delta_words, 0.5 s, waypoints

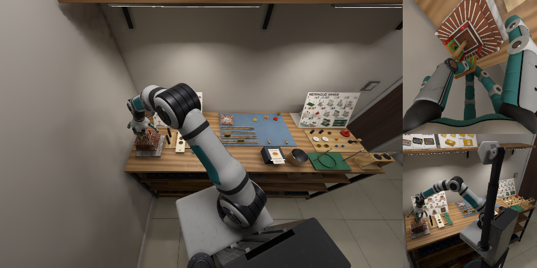R -382 679 547, -24 97 7, -1 7 -100, 3, tips 0 -10 146, 89 -29 145, 6 7 147, -6 8 146, -89 -29 145. Base. Camera 1761, 0 78 62, 100 0 0

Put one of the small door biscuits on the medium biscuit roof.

R down 9 away 1 cw 1 close 3t500518488i500500500m491484489r510487489l500500500 B500500500
